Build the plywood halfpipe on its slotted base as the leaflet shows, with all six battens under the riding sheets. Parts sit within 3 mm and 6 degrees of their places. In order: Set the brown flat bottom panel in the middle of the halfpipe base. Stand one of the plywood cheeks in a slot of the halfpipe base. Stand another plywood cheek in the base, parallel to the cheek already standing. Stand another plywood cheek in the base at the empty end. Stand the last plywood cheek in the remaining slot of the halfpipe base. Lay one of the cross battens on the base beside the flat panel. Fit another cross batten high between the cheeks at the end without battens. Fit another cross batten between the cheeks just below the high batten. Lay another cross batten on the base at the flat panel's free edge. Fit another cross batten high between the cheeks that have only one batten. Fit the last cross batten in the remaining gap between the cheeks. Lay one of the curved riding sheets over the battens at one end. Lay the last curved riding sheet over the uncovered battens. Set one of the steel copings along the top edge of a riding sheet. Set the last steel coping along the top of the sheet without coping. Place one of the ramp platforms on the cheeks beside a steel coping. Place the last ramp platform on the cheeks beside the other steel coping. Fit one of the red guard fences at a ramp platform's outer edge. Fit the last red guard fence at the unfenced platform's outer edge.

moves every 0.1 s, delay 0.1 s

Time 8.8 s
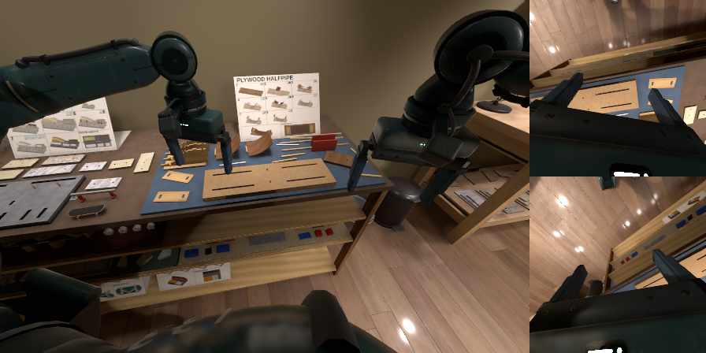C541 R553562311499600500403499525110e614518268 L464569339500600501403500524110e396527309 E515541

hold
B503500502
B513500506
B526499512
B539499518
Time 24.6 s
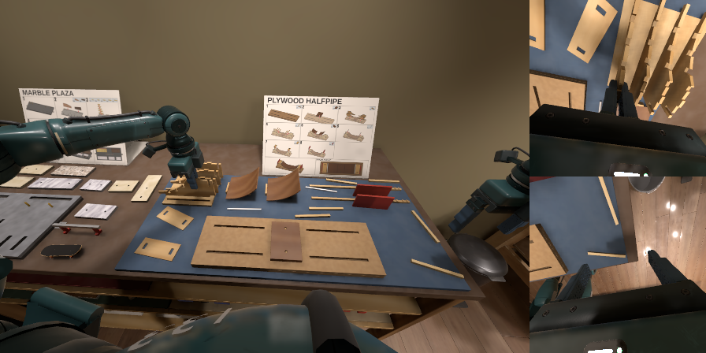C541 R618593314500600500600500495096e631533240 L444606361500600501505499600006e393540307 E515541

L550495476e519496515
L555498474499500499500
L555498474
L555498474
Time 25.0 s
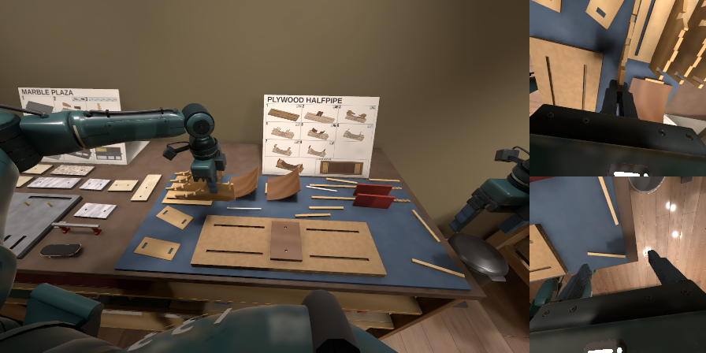C541 R618592314500600500600500495096e631533240 L467602351500600501505499600006e403538315 E515541

L555498474
L555498474e540498519
L555498473500501499500e543498517
L555498474e544499515
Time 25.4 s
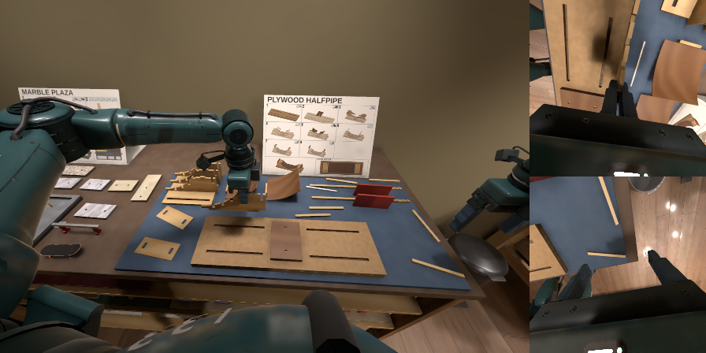C541 R618593314500600500600500495096e631533240 L490602340501600501505499600006e420539323 E515541

Re500503500 L554499474499500499500e547500512
L555498474e549499509
L554499474500500499500e551502506
L555497474e552499501
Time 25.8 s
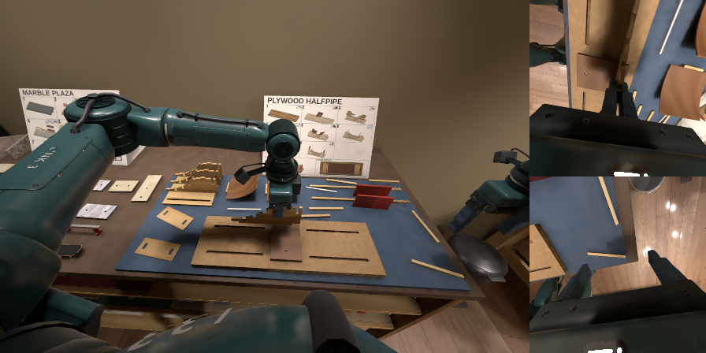C541 R618593314500600500600500495096e631534240 L511601330502600500505500600006e435538327 E515541

L555499474
L554501474500500499500
L554502475
L550508476
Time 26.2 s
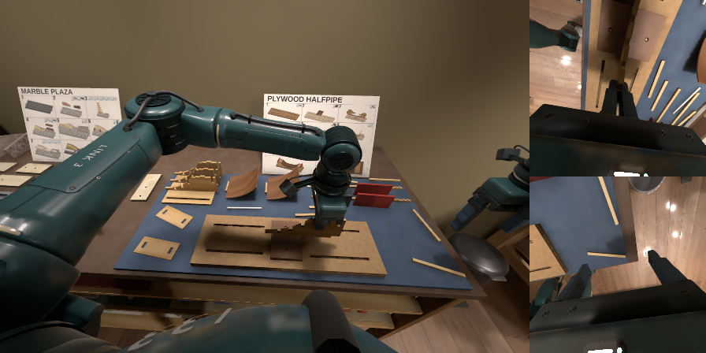C541 R618592314500600500600500495096e631533240 L534600320502600500505500600006e458538326 E515541

L544511479500500499500e544507485
L531511485e531505488
L518509492500500499500e518504492
L508505497
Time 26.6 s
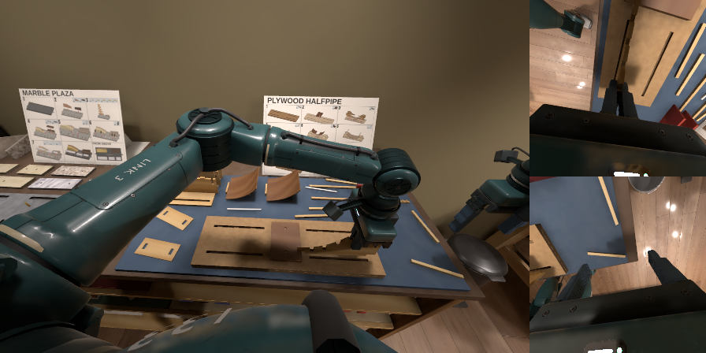C541 R618593314500600500600500495096e631534240 L552605311503600500505500600006e476542321 E515541

hold
R500501500 L500501500
hold
hold
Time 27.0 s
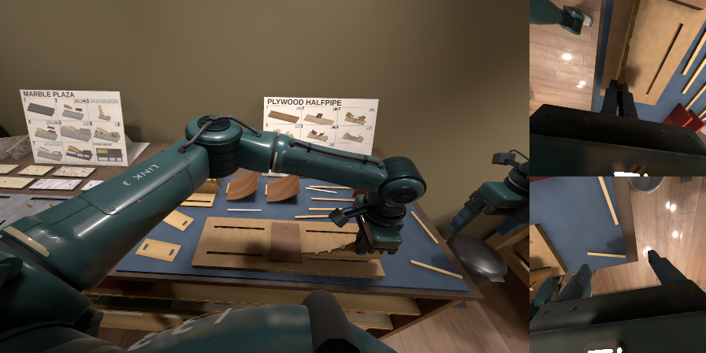C541 R618594314500600500600500495096e631534240 L554607310504600500505500600006e478544320 E515541

L501503501
L502505502500500499500
L502507502
L500507501
L500506500
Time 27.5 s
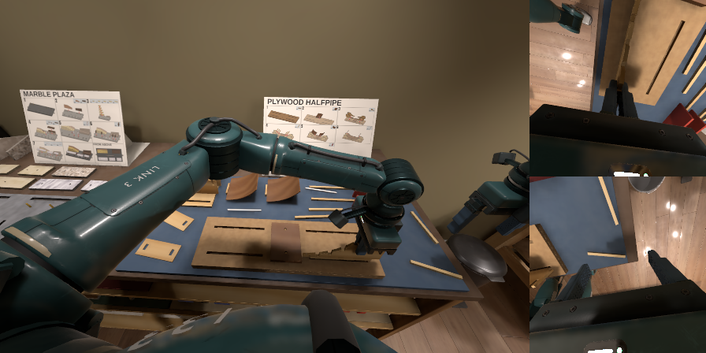C541 R618594314500600500600500495096e631534240 L555610311505600500505500600006e478545320 E515541

L500505500
L499503500
L498501500
L499502500500500502500
